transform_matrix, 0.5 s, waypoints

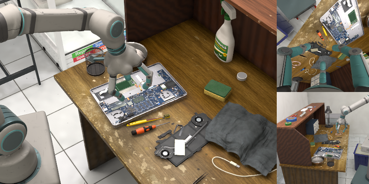R 457 129 254, 23 1 -97, 82 54 20, 79, tips 0 -56 179, 40 23 179, -40 23 179. Camera 193 -957 1361, 18 68 -71, 96 -28 -3
matrix: -0.531 0.816 0.229 0.457 0.840 0.543 0.012 0.129 -0.115 0.199 -0.973 0.254; gripper: 0.079; thumb: 0.000 -0.056 0.179; index: 0.040 0.023 0.179; middle: -0.040 0.023 0.179

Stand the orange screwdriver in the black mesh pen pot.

matrix: -0.204 0.929 0.310 0.454 0.978 0.207 0.022 0.126 -0.044 0.307 -0.951 0.222; gripper: 0.042; thumb: 0.000 -0.033 0.179; index: 0.025 0.014 0.179; middle: -0.025 0.014 0.179
